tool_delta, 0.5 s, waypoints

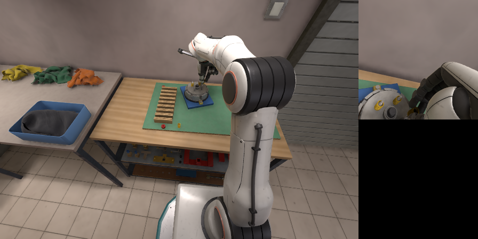R 151 535 739, 1 100 2, 56 -2 83, 7, tips 21 51 177, 34 80 178, 9 80 178, -14 61 80, -31 60 73. Base. Head 5 52. Camera 1466, 0 78 62, 100 0 0

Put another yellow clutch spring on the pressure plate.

R499499513499500500493t500507498i500497499m500496498r500500500l501500500 B500500500
